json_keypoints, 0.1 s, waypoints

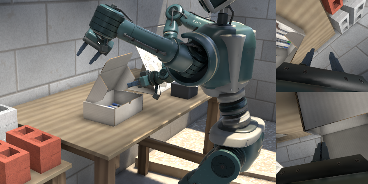R 483 -99 903, 92 1 -38, 1 100 3, 2. L 511 202 1083, 67 0 -74, 62 54 56, 50. Base. Camera -424 1324 1398, 50 -82 -30, -85 -53 4
{"right": {"points": [372.1, -99.3, 949.5, 482.8, -109.6, 903.0, 483.0, -87.6, 903.7]}, "left": {"points": [430.2, 201.6, 1171.8, 532.5, 220.9, 1102.6, 489.2, 182.9, 1063.2]}, "base": [0.0, 0.0, 0.000]}

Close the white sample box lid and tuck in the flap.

{"right": {"points": [373.3, -100.4, 950.5, 483.1, -109.9, 901.9, 483.3, -90.0, 902.8]}, "left": {"points": [441.1, 152.8, 1185.8, 543.6, 165.7, 1115.5, 493.5, 142.6, 1072.9]}, "base": [0.0, -0.1, 0.000]}
